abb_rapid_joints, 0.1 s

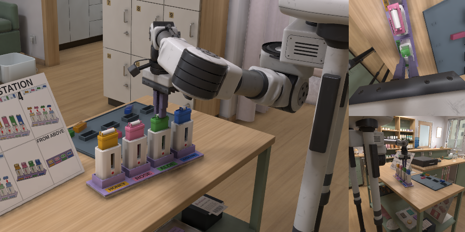R joints -78 107 78 135 -111 -87 -125, 565 40 172, 0 0 -100, 92 -39 0, 11. Torso joints 662. Base. Camera 18 1185 702, 37 -84 -39, -91 -42 5
MoveAbsJ [-77.7,107.0,77.8,134.5,-110.5,-86.7,-125.3], vmax, fine, tool0;
g_MoveTo 10.6;
Set_torso [662.2];
Set_base [0.0,0.0,0.0];

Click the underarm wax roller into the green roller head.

g_MoveTo 25.6;
